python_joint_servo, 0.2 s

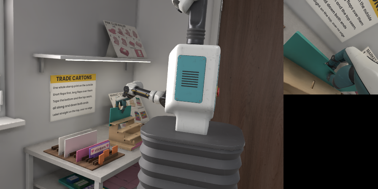R joints 27 47 62 36 -54 -8, 510 -656 194, 5 -20 -98, 97 -24 10, 0, tips 11 39 123, 26 53 125, 9 54 125, -10 43 56, -22 41 51. Torso joints 451. Base. Camera -114 959 575, 28 -95 -15, -95 -30 6
arm.servo_j([0.478, 0.819, 1.086, 0.621, -0.934, -0.136])
arm.gripper.move(0.000)
arm.move_thumb(0.011, 0.039, 0.123)
arm.move_index(0.026, 0.053, 0.125)
arm.move_middle(0.009, 0.054, 0.125)
arm.move_ring(-0.010, 0.043, 0.056)
arm.move_little(-0.022, 0.041, 0.051)
torso.move(0.451)
base.move(0.000, 0.000, 0.000)

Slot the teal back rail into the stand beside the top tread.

arm.servo_j([0.463, 0.820, 1.104, 0.631, -0.949, -0.127])
arm.move_thumb(0.019, 0.068, 0.108)
arm.move_index(0.020, 0.038, 0.118)
arm.move_middle(0.005, 0.039, 0.116)
arm.move_ring(-0.011, 0.043, 0.056)
arm.move_little(-0.021, 0.041, 0.051)
